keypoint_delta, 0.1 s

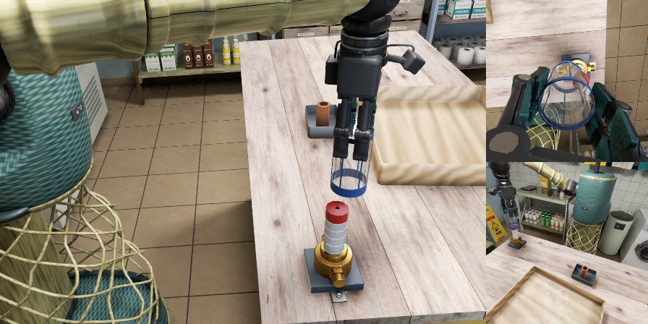R 156 376 600, 0 100 0, -33 0 -94, 57. Camera 1511, -3 57 82, 100 5 0

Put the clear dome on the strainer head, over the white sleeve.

R482509475474501489523500508
